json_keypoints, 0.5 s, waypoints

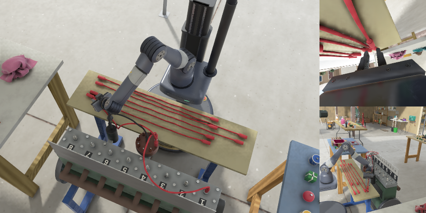R 443 -367 44, -31 -70 -64, 92 -40 -1, 23. Base. Camera 1100 217 1419, -47 -15 -87, -37 93 4
{"arm": {"points": [480.6, -282.7, 120.6, 423.2, -358.2, 44.0, 462.8, -375.6, 43.7]}, "base": [0.0, 0.0, 0.000]}

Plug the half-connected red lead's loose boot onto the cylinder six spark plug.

{"arm": {"points": [481.0, -284.5, 104.1, 423.3, -359.7, 27.4, 462.9, -377.3, 27.1]}, "base": [-0.1, 0.1, 0.000]}
